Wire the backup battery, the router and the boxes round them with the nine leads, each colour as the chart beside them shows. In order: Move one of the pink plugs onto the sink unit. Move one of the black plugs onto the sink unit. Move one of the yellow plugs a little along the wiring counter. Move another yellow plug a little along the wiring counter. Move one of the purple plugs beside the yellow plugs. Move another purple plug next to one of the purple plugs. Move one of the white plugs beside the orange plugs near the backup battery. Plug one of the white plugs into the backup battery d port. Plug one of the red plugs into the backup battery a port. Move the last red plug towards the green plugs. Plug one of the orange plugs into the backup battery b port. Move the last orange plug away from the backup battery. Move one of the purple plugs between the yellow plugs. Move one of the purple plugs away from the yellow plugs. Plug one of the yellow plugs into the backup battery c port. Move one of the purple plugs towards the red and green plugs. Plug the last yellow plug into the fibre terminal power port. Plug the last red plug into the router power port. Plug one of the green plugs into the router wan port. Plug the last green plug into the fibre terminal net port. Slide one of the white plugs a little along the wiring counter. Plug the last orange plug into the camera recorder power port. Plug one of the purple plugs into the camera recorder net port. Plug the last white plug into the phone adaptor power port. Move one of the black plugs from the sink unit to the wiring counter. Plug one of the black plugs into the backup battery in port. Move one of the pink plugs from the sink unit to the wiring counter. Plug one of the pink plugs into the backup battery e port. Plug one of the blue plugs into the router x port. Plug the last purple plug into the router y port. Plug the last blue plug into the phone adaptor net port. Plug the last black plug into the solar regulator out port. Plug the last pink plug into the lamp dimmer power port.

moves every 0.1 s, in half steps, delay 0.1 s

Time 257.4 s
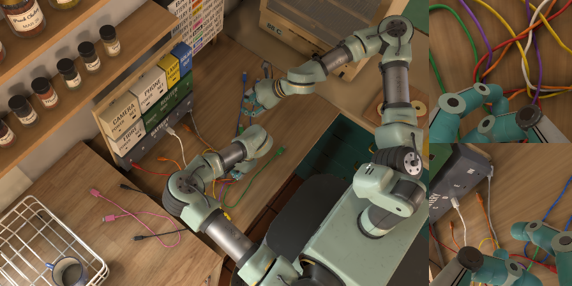C564 R530792431438577516575564481031t500528603i518510647m482511647e629726444 L520818384479597506406478526012t500472600i507498646m493496646e485739332

L395456502510530528500
L380474504512534529500t500500501
L372490503514536530500t500499502
L370502504516536528500e459494438
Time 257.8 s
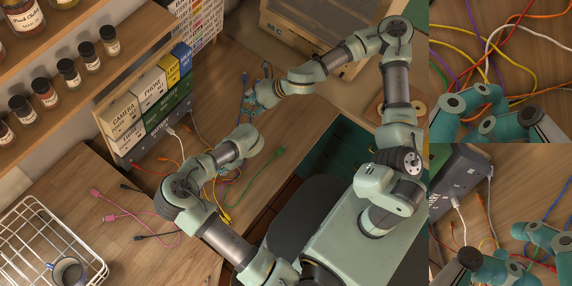C564 R530792431438577516575564481031t500528603i518510647m482511647e629726444 L503811386466593516416463539012t500472600i507498646m493496646e480732324

L370516504519538529500e455506431
L376526505519536529500t500501498e458522434
L387536506519534526500
L405540504518530521500
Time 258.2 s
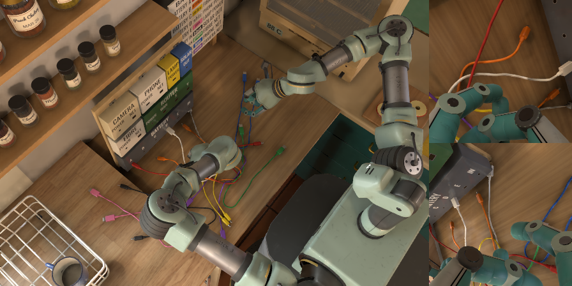C564 R530792431438577516575564481031t500528603i518510647m482511647e629726445 L482813387457585532432447550013t500472601i507498646m493496646e473734313

L429536505514522517500
L454528502510516512500
L477516501
Lt500499501
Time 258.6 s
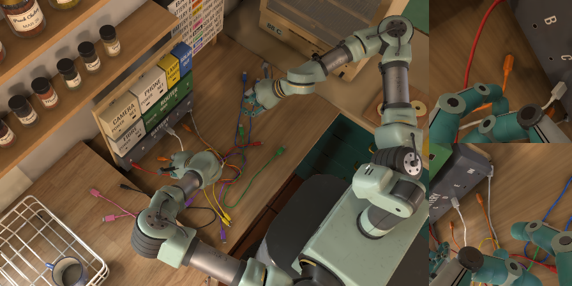C564 R529792431438577516575564481031t500528603i518510647m482511647e629726444 L471819389455578543444437554012t500473600i507498646m493496646e470740308

Lt500499502
Lt500499502
hold
Lt500501498
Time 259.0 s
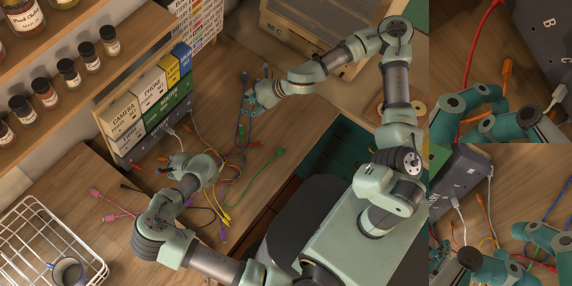C564 R530792431438577516575564481031t500528603i518510647m482511647e629726444 L470820389455577544445437554013t500472602i507498646m493496646e470740307

Li505495501m495497501
hold
hold
hold
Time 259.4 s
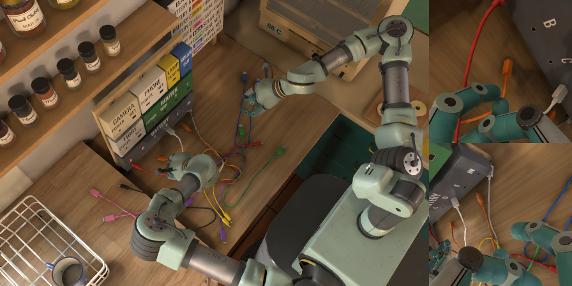C564 R530792431438577516575564481031t500528603i518510647m482511647e629726444 L470820389454577544445437554018t500473599i510494647m490494647e470740307

Lt500500501i501500500
hold
Lt500499502
Lt500499502
Lt500499502
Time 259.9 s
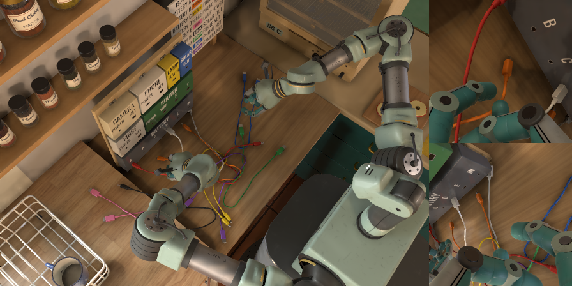C564 R530792431438577516575564481031t500528603i518510647m482511647e629726444 L470820389455577544445437554020t500472601i512493647m488493647e470740307

hold
Lt500500499
Lt500501498
Lt500501498
hold
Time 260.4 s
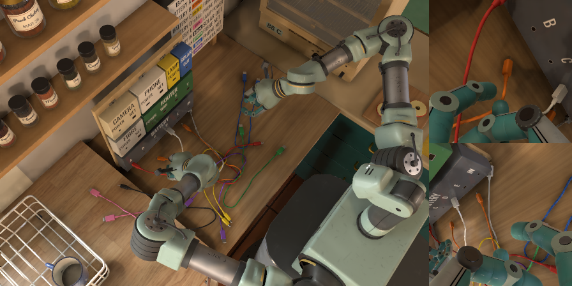C564 R530792431438577516575564481031t500528603i518510647m482511647e629726444 L470820389455577544445437554020t500472601i512493647m488493647e470740307

hold
L498498501497496497500
L497496505494488492500t500499501
L495496512488480486500t500499502
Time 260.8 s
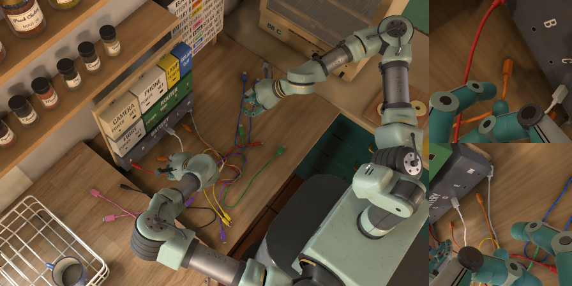C564 R530792431438577516575564481031t500528603i518510647m482511647e629726444 L470820389455578542443438554020t500472600i512493647m488493647e470740308

L491494518486472480500
L491494521484468477500
L490494522484466474500t500501499
L491496521482464473500t500501498
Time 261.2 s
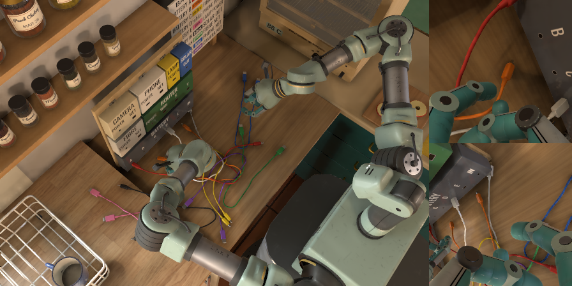C564 R530792431438577516575564481031t500528603i518510647m482511647e629726444 L468820392458586528428450548021t500472602i512493647m488493647e473739314

L490496519484464472500
L489500517487466472500
L489504517489470475500
L488518513492478481500
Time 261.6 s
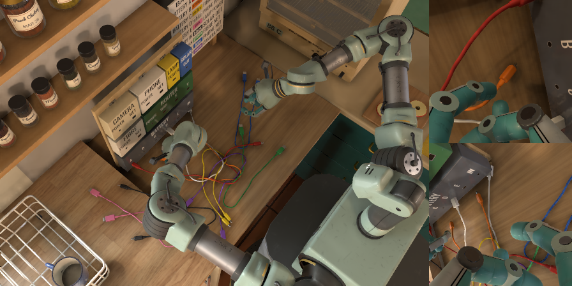C564 R530792431438577516575564481031t500528603i518510647m482511647e629726444 L467820395468594514414465536020t500472600i512493647m488493647e476741321

L486530509495486488500t500499501
L488536505t500499502
L490534501
L492524499
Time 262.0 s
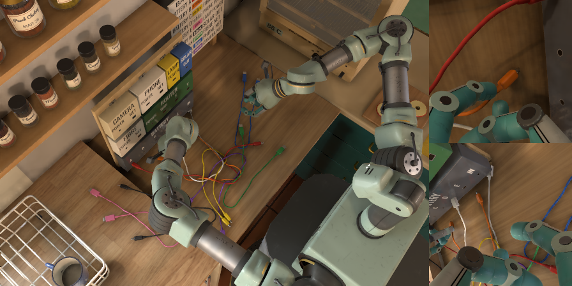C564 R530792431438577516575564481031t500528603i518510647m482511647e629726444 L465825397473596510410471532021t500472602i512493647m488493647e478746324

L492512499t500501499
L493504501t500501498
hold
hold
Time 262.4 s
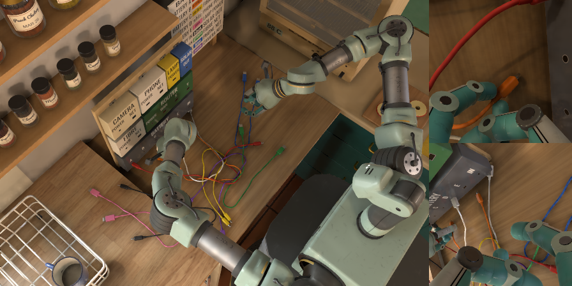C564 R530792431438577516575564481031t500528603i518510647m482511647e629726444 L463827397473596510410471532020t500472600i512493647m488493647e478748324

hold
hold
Lt500499501
Lt500499502i488507493m512507493
hold
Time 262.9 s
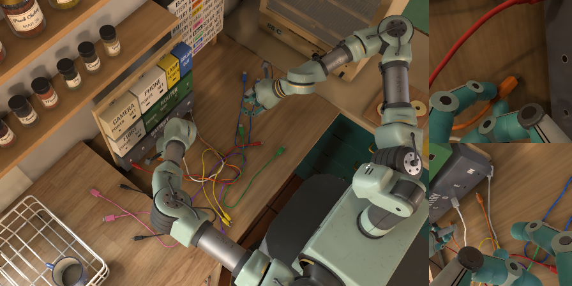C564 R530792431438577516575564481031t500528603i518510647m482511647e629726444 L463828397472596510410471532020t500472601i512494647m488493647e478748324

Li487507492m513507492
Lt500501499i485505491m515505491
Lt500501498i484503491
hold
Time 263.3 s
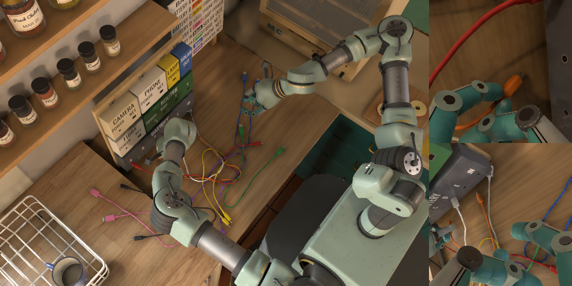C564 R530792431438577516575564481031t500528603i518510647m482511647e629726444 L463828397472596510410471532014t500472601i509499644m491499644e478748324

Lm515502492
hold
hold
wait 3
L502492496
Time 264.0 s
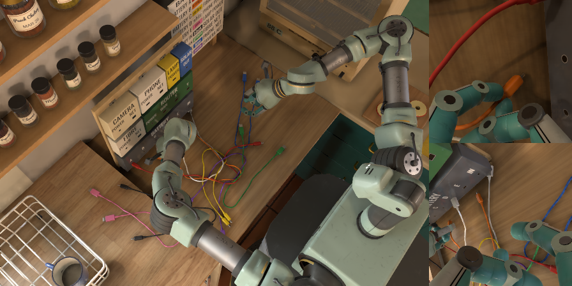C564 R530792431438577516575564481031t500528603i518510647m482511647e629726444 L463827397472596510410471532014t500473600i509499644m491499644e478748324

L500486494
L499478493501504504500
L497474490503508510500
L494476484507516518500
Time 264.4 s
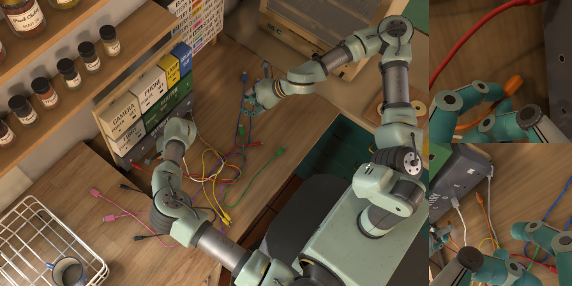C564 R530792431438577516575564481031t500528603i518510647m482511647e629726444 L463826397472595510410470532014t500472600i509499644m491499644e478746323

L490478479511522525500
L489482475514526530500e478474461
L488486473516528531500
L488488473519528531500
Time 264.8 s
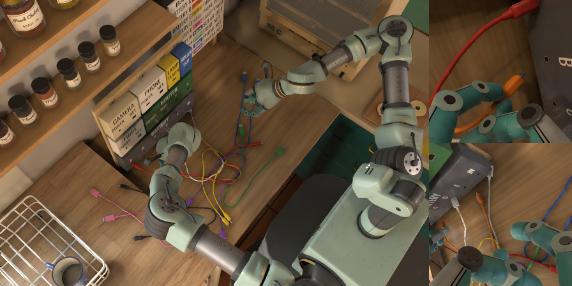C564 R530792431438577516575564481031t500528603i518510647m482511647e629726445 L461823395461590520420456540014t500472600i509499644m491499644e474741317

L488490473519528529500
L488492476519526526500
L487494482515522521500
L490496488511516517500
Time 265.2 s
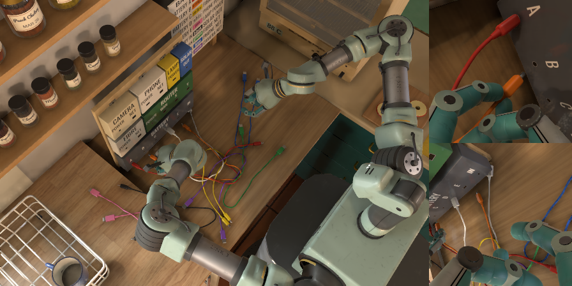C564 R530792431438577516575564481031t500528603i518510647m482511647e629726445 L459821392451580535435440546014t500473600i509499644m491499644e471741310

L491500492
L495500497
hold
hold
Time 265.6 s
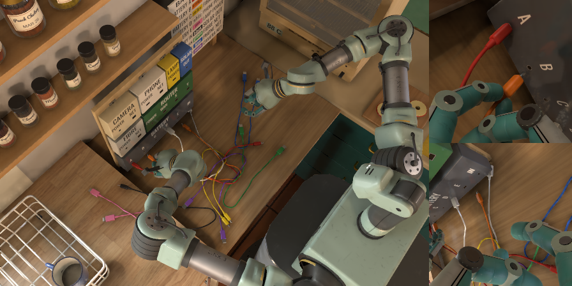C564 R530792431438577516575564481031t500528603i518510647m482511647e629726445 L458821391449576540441435547014t500472600i509499644m491499644e470742308

hold
hold
hold
hold
L496498501500504500500
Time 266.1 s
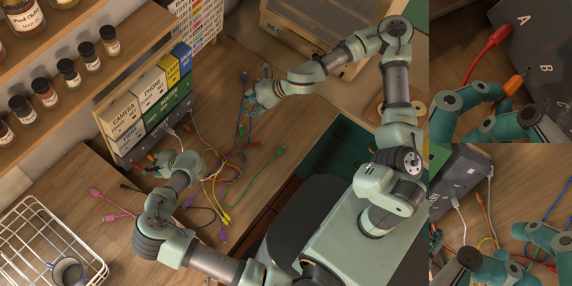C564 R530792431438577516575564481031t500528603i518510647m482511647e629726445 L458821391449576540441435547014t500473600i509499644m491499644e470742308

L493498504502506499500
L490500506500508497500
L491500508500508497500
L494500505499506498500
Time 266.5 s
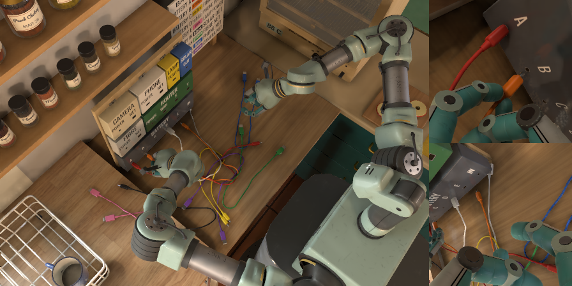C564 R530792431438577516575564481031t500528603i518510647m482511647e629726445 L456821392451576542441435549014t500472600i508499644m491499644e469742307

hold
hold
hold
hold
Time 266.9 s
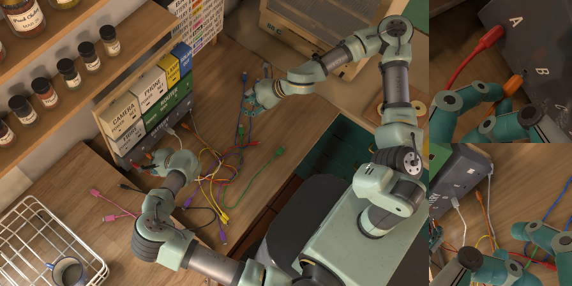C564 R530792431438577516575564481031t500528603i518510647m482511647e629726445 L456822393452577542442436550014t500472600i508499644m491499644e469743307

L500498500
L498500501501498502500
L497502505
L495504507
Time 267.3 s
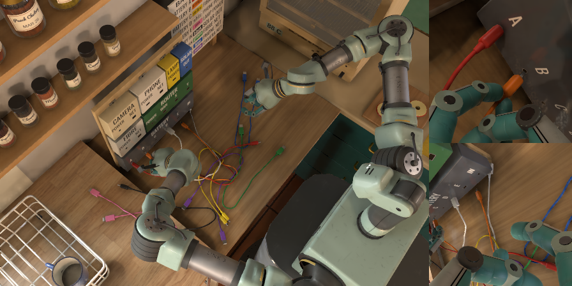C564 R530792431438577516575564481031t500528603i518510647m482511647e629726445 L456822393451576542442436550014t500473600i508499644m491499644e470743308

L494500505
L494498502
hold
hold
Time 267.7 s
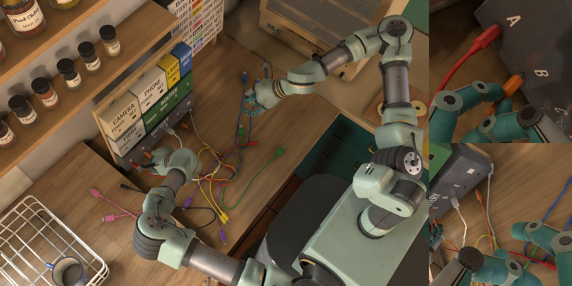C564 R530792431438577516575564481031t500528603i518510647m482511647e629726445 L455822394451576542442435550014t500472600i508499644m491499644e470744309

hold
hold
L496496498
L495494497
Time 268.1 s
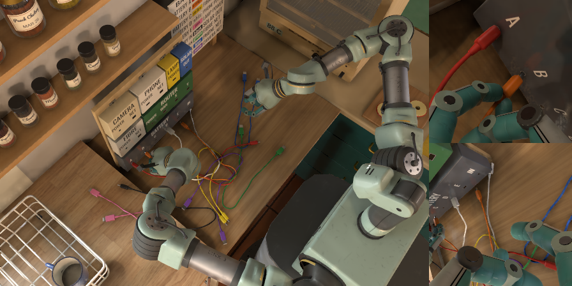C564 R530792431438577516575564481031t500528603i518510647m482511647e629726445 L455822394451576542442435550014t500473600i508499644m491499644e470744309

L496492498
L496490501
L498494504
L498496504
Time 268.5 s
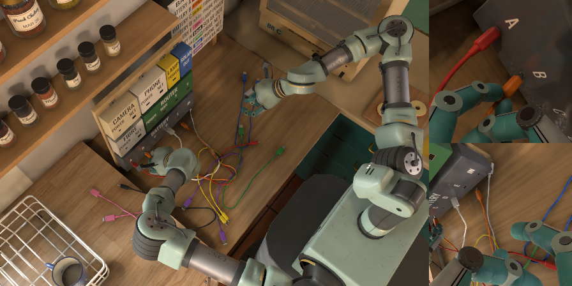C564 R530792431438577516575564481031t500528603i518510647m482511647e629726445 L455822394451576542442435550014t500472600i508499644m491499644e470743309

L497500503
L494502500
L493500498
L494496500
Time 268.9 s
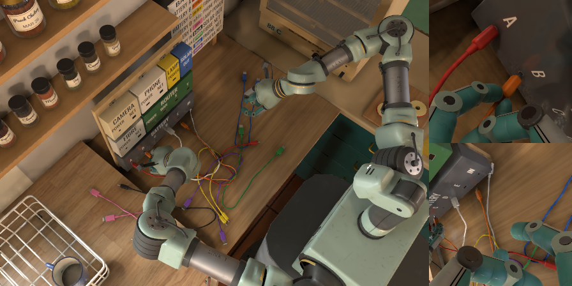C564 R530792431438577516575564481031t500528603i518510647m482511647e629726445 L455822395451576542442435550014t500472600i508498644m491499644e470744309

L494494500
hold
hold
hold
